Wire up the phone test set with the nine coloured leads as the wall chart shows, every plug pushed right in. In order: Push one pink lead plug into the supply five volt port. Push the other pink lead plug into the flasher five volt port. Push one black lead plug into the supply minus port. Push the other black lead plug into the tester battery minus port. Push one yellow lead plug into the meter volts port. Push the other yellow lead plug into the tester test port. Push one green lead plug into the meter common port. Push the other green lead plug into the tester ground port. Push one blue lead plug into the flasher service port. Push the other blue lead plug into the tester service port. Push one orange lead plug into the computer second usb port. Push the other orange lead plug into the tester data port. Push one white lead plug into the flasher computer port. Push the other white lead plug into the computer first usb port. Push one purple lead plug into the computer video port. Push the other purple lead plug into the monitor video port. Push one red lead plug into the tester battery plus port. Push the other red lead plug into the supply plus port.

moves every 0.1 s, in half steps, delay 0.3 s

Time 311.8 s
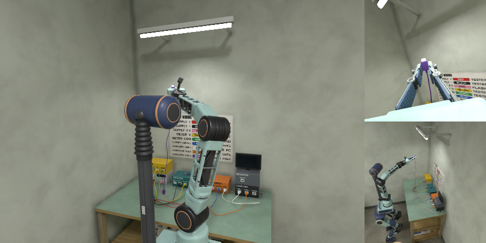C508 R487502594485484597599500516019e530537447

R558450477480512498500
R566446477478514497500
R564444475478514497500
R566444477479514499500e481492540
R566446477480514500500e464488545
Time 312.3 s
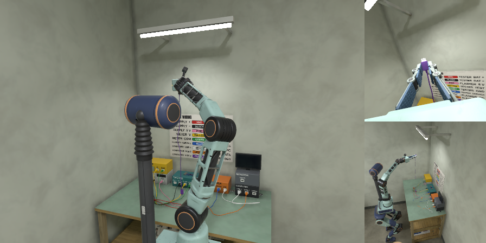C508 R499492589493497600600501507019e536538449

R556452481483514501500e450488544
R540462486487510500500
R523476490494508499500
R509490495499504498500
hold
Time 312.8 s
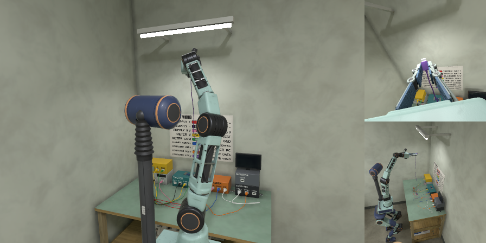C508 R516478582505518598600501495019e527536463

hold
hold
hold
hold
hold
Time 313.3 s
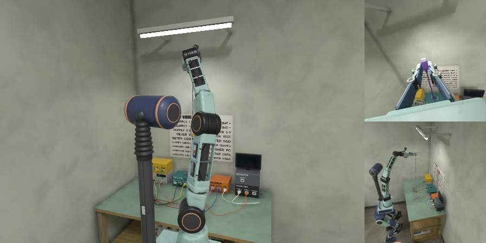C508 R517477582506518598600501493019e525536464

hold
hold
hold
hold
hold
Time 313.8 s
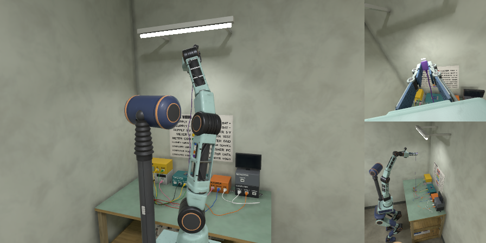C508 R517477582506518598600501493019e525536464

hold
hold
hold
hold
hold
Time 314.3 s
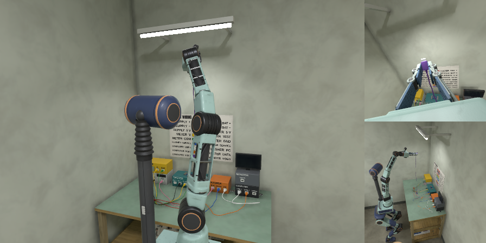C508 R517477582506518598600501493019e525536464

hold
hold
hold
hold
hold
